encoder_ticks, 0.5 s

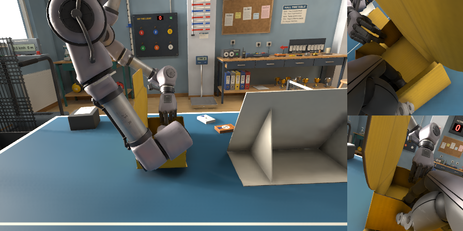R joints -32 10 58 -92 69 51, 31 -118 51, -21 46 -86, 34 86 37, 6, tips 18 44 123, 22 59 125, 5 71 125, -11 40 66, -27 38 59. L joints -31 1 85 -147 67 57, 105 103 44, 4 10 -99, 28 95 11, 3, tips 14 -36 123, 21 -55 123, 5 -54 122, -12 -43 56, -28 -40 50. Torso joints 679. Base. Camera -50 -731 401, 21 91 -35, 97 -24 -4
1679,2158,2712,999,2835,2625,6,18,44,123,22,59,125,5,71,125,-11,40,66,-27,38,59,1696,2060,3011,381,2805,2691,3,14,-36,123,21,-55,123,5,-54,122,-12,-43,56,-28,-40,50,679,0,0,2048

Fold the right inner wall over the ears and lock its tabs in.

1683,2158,2706,997,2835,2628,20,17,33,124,22,67,125,5,78,125,-11,40,66,-27,38,60,1699,2041,3019,314,2813,2687,1,19,-67,108,20,-43,118,5,-44,117,-12,-43,56,-28,-40,50,678,0,0,2048
